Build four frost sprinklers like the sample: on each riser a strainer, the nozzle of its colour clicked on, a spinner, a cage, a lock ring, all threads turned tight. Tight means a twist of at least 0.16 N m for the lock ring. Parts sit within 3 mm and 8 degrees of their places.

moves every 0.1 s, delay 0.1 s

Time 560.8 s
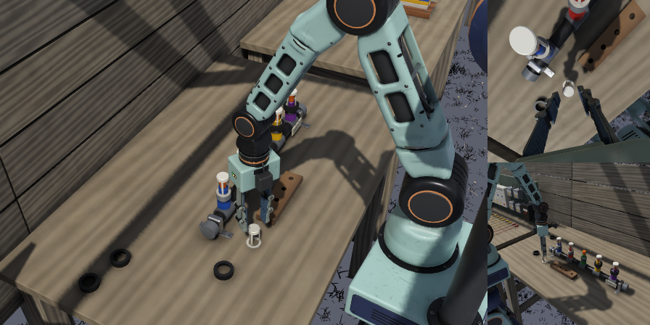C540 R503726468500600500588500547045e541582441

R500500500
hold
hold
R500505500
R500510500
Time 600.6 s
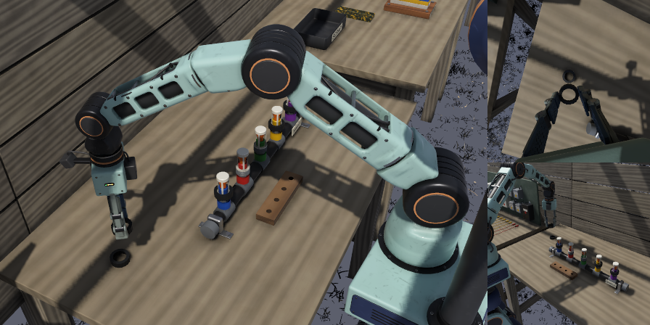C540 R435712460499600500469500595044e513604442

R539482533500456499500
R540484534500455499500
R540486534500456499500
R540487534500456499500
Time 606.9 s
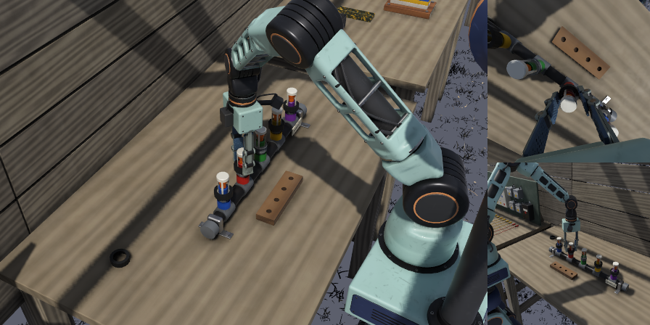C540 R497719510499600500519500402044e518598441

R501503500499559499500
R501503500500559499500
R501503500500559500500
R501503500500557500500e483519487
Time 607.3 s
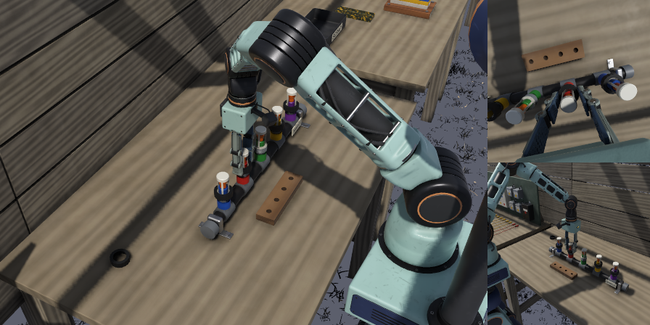C540 R497719510500600500436500423044e512603436

R501503500500546499500
R501502500500532499500
R501502500500518500500
hold
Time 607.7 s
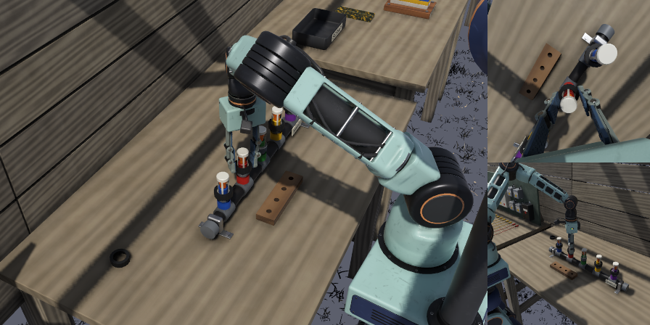C540 R497719510500600500404500472044e508608433

hold
R500500500
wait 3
R500500500500500500510
R500500500500500500509
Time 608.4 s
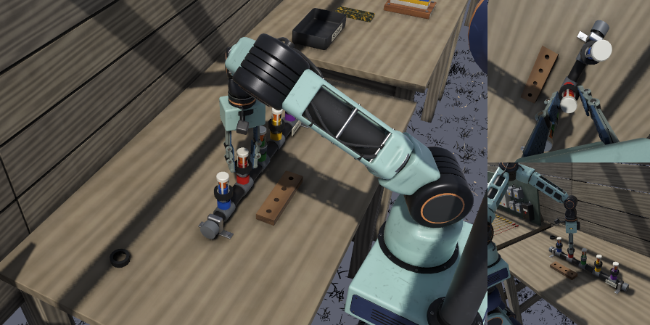C540 R497719510500600501403500474044e507608432

hold
hold
R500500500500499500500
R500501500500485500500
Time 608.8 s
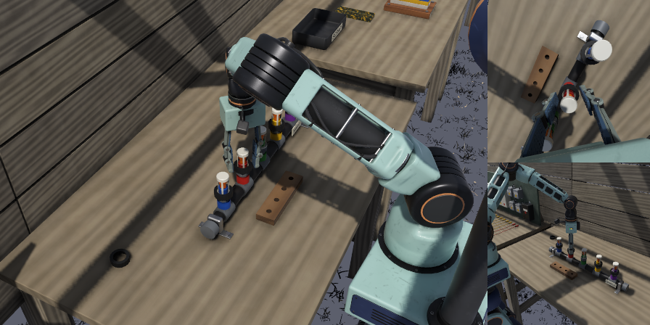C540 R497719510500600501403500474053e507608432

R501502500500467500500
R501502501500454499500
R500501500500447499500
R499500500500442500500
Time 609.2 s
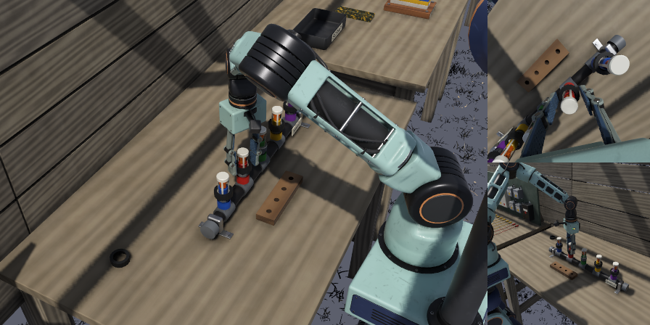C540 R498720511500600500430501428053e512603437

R500499500500442500500
R500499500500442500500
R500500500500442500500
R500500500500441500500e514491513
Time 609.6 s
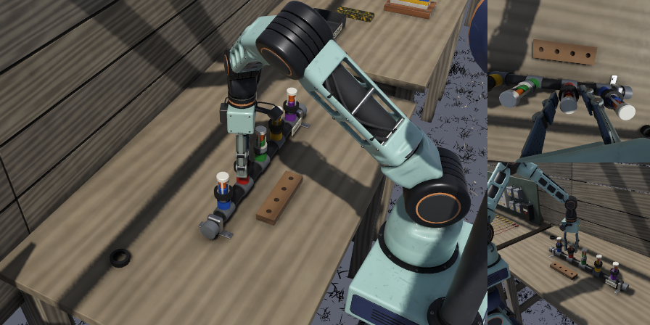C540 R497720510500600500511500401053e519597443

R500500500500441500500
R500500500500442500500
R501500500500442500500
R500500500500443500500
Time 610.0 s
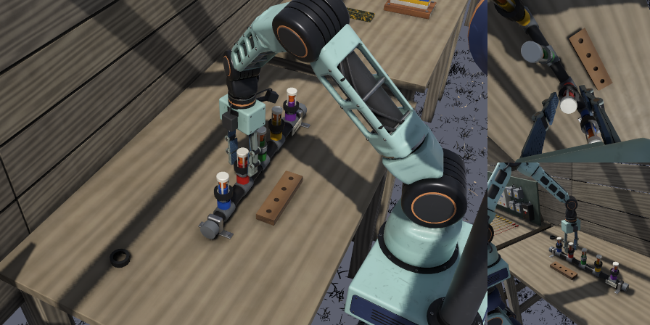C540 R497720510500600500584500446053e526594448

R500500500500442500500
R500500500500443500500
R500499500500442500500
R500499500500442500500
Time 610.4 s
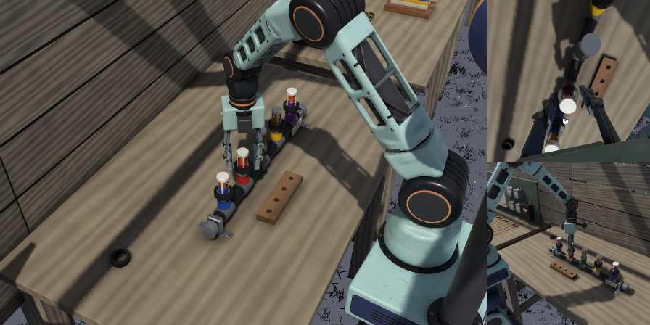C540 R497720510500600500595500531053e532591454

R500500500500442500500
R500500500500443500500
R500500500500443500500e509499510
R500500500500442500500
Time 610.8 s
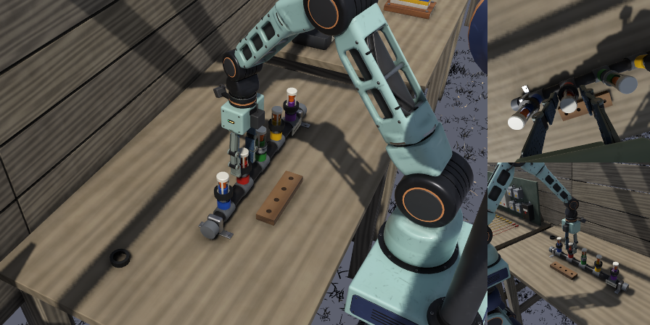C540 R497719510500600500537500593053e538590459

R500500500500441500500
R500500500500442500500
R500500500500443500500
R500501500500442500500
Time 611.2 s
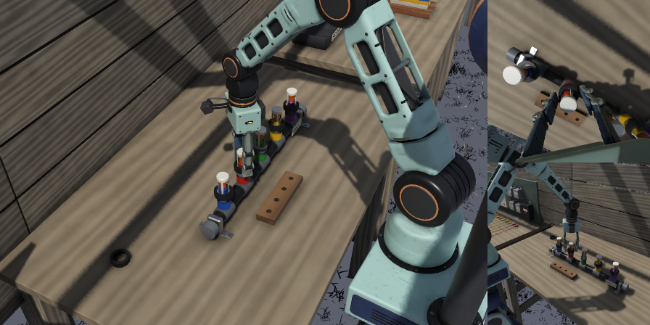C540 R497719510500600500451500587053e543590464

R500501500501441500500
R500500500500442500500
R500500500500443500500
R500500500500441500500
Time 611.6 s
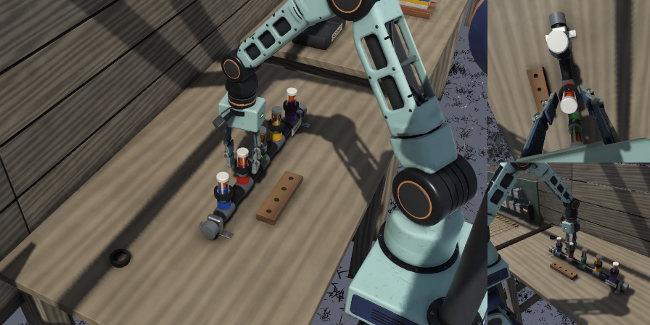C540 R497719510500600500402500518053e548591470

R501500500500442500500
R501500500500447500500
R500500500500455500487
R499500500500470500500e510504511
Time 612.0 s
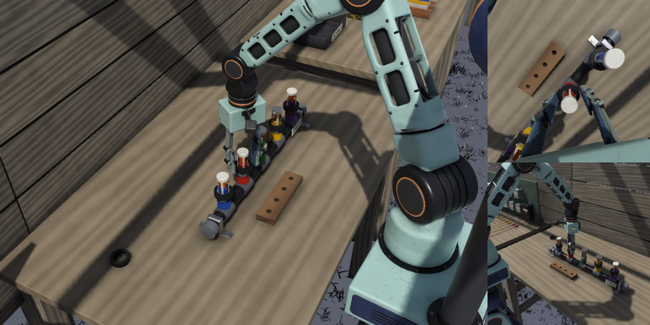C540 R498720510500600500421500439053e553592475

hold
R501500500
hold
R501500500500514500495
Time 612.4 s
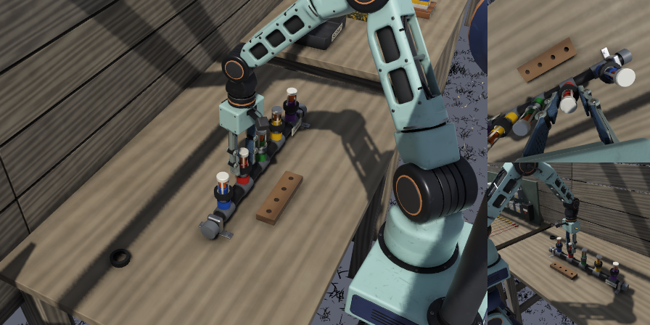C540 R497719510500600500433500426044e555593476

R501500500500532500500
R501500500500545500500
R501500500500552500500
R501500500500555500500
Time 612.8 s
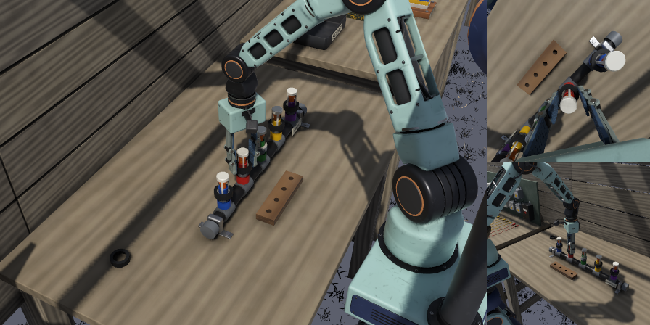C540 R497720510500600500405500468044e551591472

R501500500500555500500
R501500500500556500500
R501500500500556500500
R501500500500555500500
